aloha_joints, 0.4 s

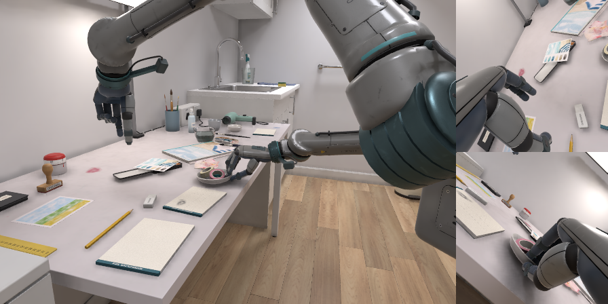R joints 70 7 96 54 -56 -19 -48, 669 191 21, 29 48 -83, 39 74 55, 0, tips 15 43 120, 21 57 122, 4 54 123, -13 58 119, -28 54 107. L joints 143 5 -45 86 -130 54 97, 576 481 186, 1 -5 -100, -100 -9 -1, 63, tips 15 -9 122, 24 -86 123, 6 -86 123, -9 -32 78, -18 -32 70. Torso joints 664. Camera -156 503 340, 91 -33 -27, -34 -94 1
[2.495, 0.091, -0.783, 1.494, -2.276, 0.945, 1.701, 0.67, 0.015, -0.009, 0.122, 0.024, -0.086, 0.123, 0.006, -0.086, 0.123, -0.009, -0.032, 0.078, -0.018, -0.032, 0.070, 1.226, 0.118, 1.676, 0.950, -0.972, -0.332, -0.831, 0.00, 0.015, 0.043, 0.120, 0.021, 0.057, 0.122, 0.004, 0.054, 0.123, -0.013, 0.058, 0.119, -0.028, 0.054, 0.107, 0.664]

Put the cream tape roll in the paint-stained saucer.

[2.495, 0.091, -0.784, 1.494, -2.277, 0.946, 1.701, 0.68, 0.015, -0.008, 0.122, 0.024, -0.087, 0.123, 0.006, -0.086, 0.123, -0.009, -0.031, 0.077, -0.018, -0.033, 0.071, 1.227, 0.108, 1.664, 0.932, -0.957, -0.338, -0.843, 0.00, 0.016, 0.064, 0.109, 0.020, 0.045, 0.118, 0.004, 0.047, 0.120, -0.012, 0.055, 0.118, -0.028, 0.054, 0.107, 0.664]
